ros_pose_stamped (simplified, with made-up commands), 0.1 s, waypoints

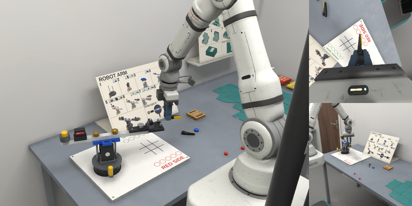R 498 -31 222, 0 0 -100, -90 43 0, 17. Base. Camera -296 705 827, 68 -57 -45, -63 -77 2
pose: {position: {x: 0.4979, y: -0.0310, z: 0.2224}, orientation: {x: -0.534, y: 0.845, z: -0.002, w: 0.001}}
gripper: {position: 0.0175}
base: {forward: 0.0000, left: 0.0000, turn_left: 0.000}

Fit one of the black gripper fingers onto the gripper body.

pose: {position: {x: 0.5285, y: -0.0100, z: 0.2322}, orientation: {x: -0.546, y: 0.838, z: 0.002, w: 0.004}}
gripper: {position: 0.0000}
base: {forward: -0.0001, left: 0.0000, turn_left: 0.000}
